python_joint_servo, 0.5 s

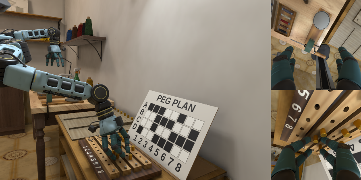R joints 105 132 -117 96 -124 58 146, 164 -733 63, 8 -43 -90, 98 18 0, 23, tips 19 -20 130, 19 20 131, -19 18 131, -19 -18 130. L joints 117 31 -97 88 -67 97 -33, 479 111 340, 0 0 -100, 0 -100 0, 112, tips 19 66 131, 19 -66 131, -19 -66 131, -19 66 131. Torso joints 663. Base. Camera -326 -1101 383, 83 54 -15, 55 -84 4
right.servo_j([1.830, 2.310, -2.049, 1.671, -2.161, 1.017, 2.544])
right.gripper.move(0.023)
right.move_thumb(0.019, -0.020, 0.130)
right.move_index(0.019, 0.020, 0.131)
right.move_middle(-0.019, 0.018, 0.131)
right.move_ring(-0.019, -0.018, 0.130)
left.servo_j([2.040, 0.533, -1.699, 1.536, -1.171, 1.698, -0.568])
left.gripper.move(0.112)
left.move_thumb(0.019, 0.066, 0.131)
left.move_index(0.019, -0.066, 0.131)
left.move_middle(-0.019, -0.066, 0.131)
left.move_ring(-0.019, 0.066, 0.131)
torso.move(0.663)
base.move(0.000, 0.000, 0.000)

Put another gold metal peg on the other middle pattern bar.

right.servo_j([1.787, 2.326, -1.953, 1.764, -2.131, 1.089, 2.524])
right.gripper.move(0.024)
right.move_thumb(0.019, -0.020, 0.131)
right.move_middle(-0.019, 0.020, 0.131)
right.move_ring(-0.019, -0.019, 0.130)
